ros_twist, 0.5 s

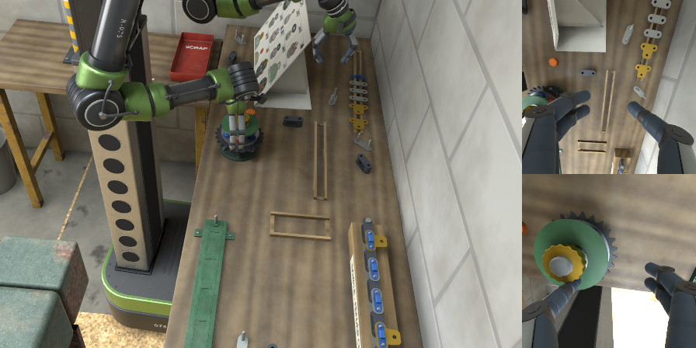R 212 -47 940, 0 0 -100, 30 -95 0, 90, tips 0 -49 147, 12 58 147, -12 58 146. L 460 159 1084, 1 0 -100, 100 6 1, 52, tips 0 35 145, 12 -34 146, -12 -34 146. Base. Camera 342 -1113 1894, -2 69 -72, 99 12 8

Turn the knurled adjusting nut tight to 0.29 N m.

right_twist: {linear: {x: 0.116, y: 0.021, z: -0.003}, angular: {x: 0.01, y: 0.01, z: 0.62}}
right_gripper: {position: 0.094}
right_thumb: {thumb_x: 0.000, thumb_y: -0.008, thumb_z: -0.001}
right_index: {index_x: 0.000, index_y: 0.000, index_z: 0.000}
right_middle: {middle_x: 0.000, middle_y: 0.000, middle_z: 0.000}
left_twist: {linear: {x: 0.005, y: 0.004, z: -0.003}, angular: {x: 0.00, y: 0.00, z: 0.00}}
left_gripper: {position: 0.052}
left_thumb: {thumb_x: 0.000, thumb_y: 0.000, thumb_z: 0.000}
left_index: {index_x: 0.000, index_y: 0.000, index_z: 0.000}
left_middle: {middle_x: 0.000, middle_y: 0.000, middle_z: 0.000}
cmd_vel: {linear: {x: 0.002, y: 0.002}, angular: {z: 0.001}}
